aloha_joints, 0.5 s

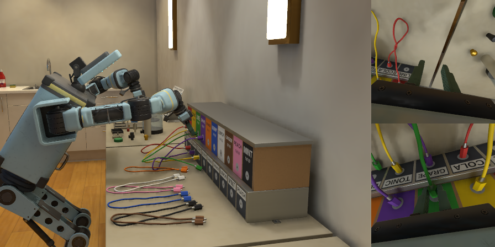R joints 130 8 -92 64 -108 76 -120, 707 -26 152, 49 0 -87, 1 100 0, 19. L joints 151 64 -95 118 98 -92 55, 481 302 229, 26 -1 -96, 1 100 -1, 38. Torso joints 308. Base. Camera 259 -1861 557, 21 96 -19, 98 -22 -1
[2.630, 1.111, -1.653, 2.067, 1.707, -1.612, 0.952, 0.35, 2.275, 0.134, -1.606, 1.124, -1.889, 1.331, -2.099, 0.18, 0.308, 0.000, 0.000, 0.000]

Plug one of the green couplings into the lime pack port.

[2.625, 1.106, -1.656, 2.056, 1.705, -1.609, 0.946, 0.35, 2.261, 0.064, -1.599, 0.940, -1.873, 1.296, -2.213, 0.00, 0.308, 0.000, 0.000, 0.000]
